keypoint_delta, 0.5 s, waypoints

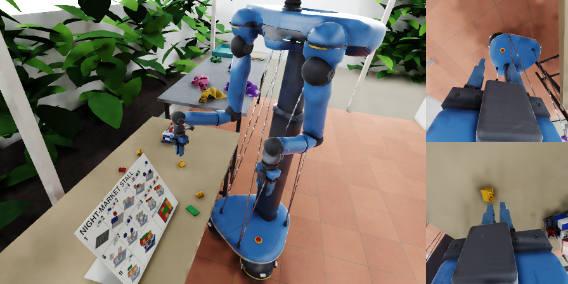R -148 823 1124, 0 100 1, -82 -1 57, 16. L 263 752 788, 0 100 0, -58 0 82, 50. Base. Camera 898, 3 55 83, 100 -5 0

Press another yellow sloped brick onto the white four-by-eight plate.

R505520482501499498501500499 L500500500 B500500500
